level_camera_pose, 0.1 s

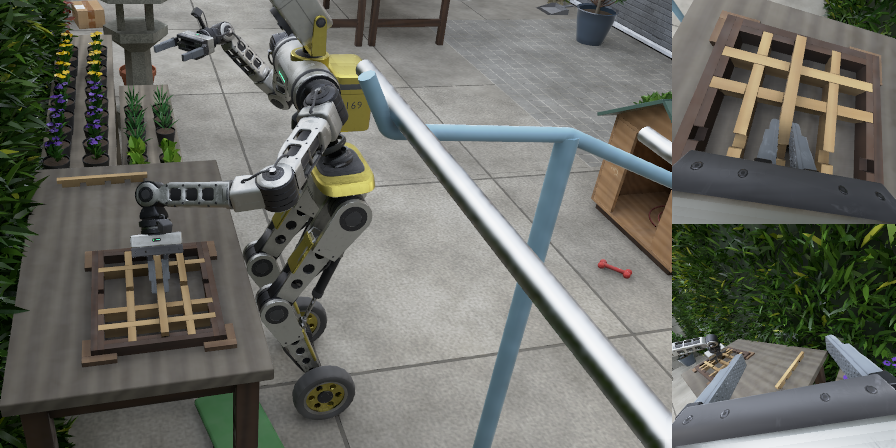R -426 746 2038, -60 7 -80, -79 6 60, 110. L -316 1013 1271, 15 81 -56, -96 0 -27, 15. Base. Camera 1047, 4 54 84, 100 -8 0
R394687759440507420421506560110 L421753568515581444404500473015 B500500500

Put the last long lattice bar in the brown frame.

R393687759 L421754567515581444404500474000
